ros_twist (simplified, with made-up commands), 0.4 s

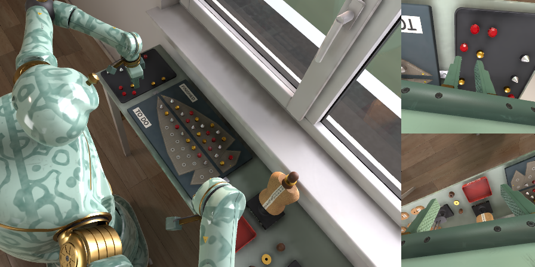R 342 -297 1094, 0 0 -100, 0 100 0, 110. L 382 385 839, 0 1 -100, -2 100 1, 25. Base. Camera 202 -416 1847, 27 42 -87, 90 -44 7

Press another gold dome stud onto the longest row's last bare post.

right_twist: {linear: {x: 0.000, y: 0.000, z: 0.000}, angular: {x: 0.00, y: 0.00, z: 0.00}}
right_gripper: {position: 0.110}
left_twist: {linear: {x: -0.016, y: 0.047, z: -0.013}, angular: {x: 0.00, y: 0.02, z: -0.03}}
left_gripper: {position: 0.025}
cmd_vel: {linear: {x: 0.000, y: 0.000}, angular: {z: 0.000}}
